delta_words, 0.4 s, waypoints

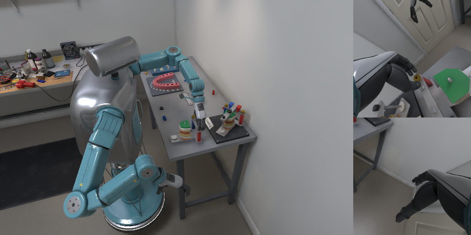R -49 851 515, -9 100 0, 99 9 5, 96, tips 15 -12 123, 21 106 124, 4 106 125. L 94 834 905, 0 100 1, -25 0 97, 27, tips 15 -26 124, 23 -68 126, 6 -68 125. Base. Camera 963, -2 65 76, 100 4 0

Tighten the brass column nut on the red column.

R right 0 L left 2 up 1 ccw 31 open 1t500500500i500500500m500500500 B500500500
